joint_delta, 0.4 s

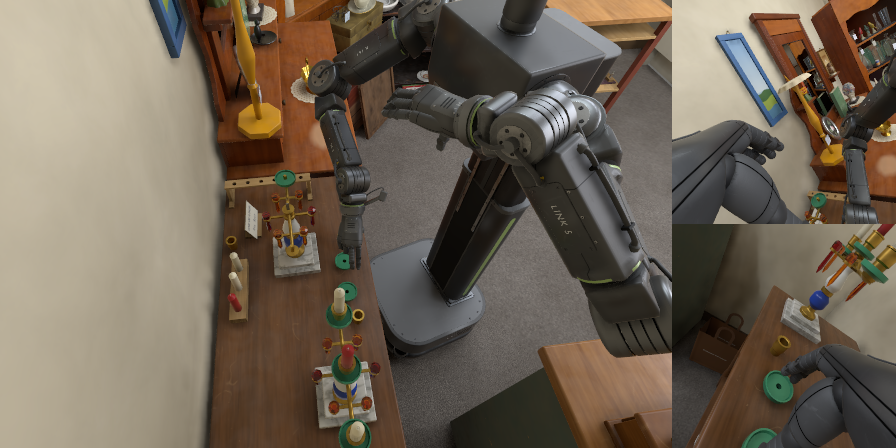R joints 52 27 -98 104 32 -40 35, 369 50 89, -6 6 -100, 49 87 2, 81, tips 12 -7 104, 20 86 105, 6 86 106, -8 34 56, -18 33 50. L joints 56 69 -16 138 119 -63 12, 317 124 562, -2 -48 -88, -45 79 -42, 81, tips 13 10 103, 18 -89 104, 3 -90 105, -11 -90 102, -24 -88 86. Torso joints 834. Base. Camera 619 512 951, -22 -54 -81, -93 38 0

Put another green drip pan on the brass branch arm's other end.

R501335496270527533451500t500500500i500500500m500500500r500500499l500500500 L500500500501500501501500 B500500500
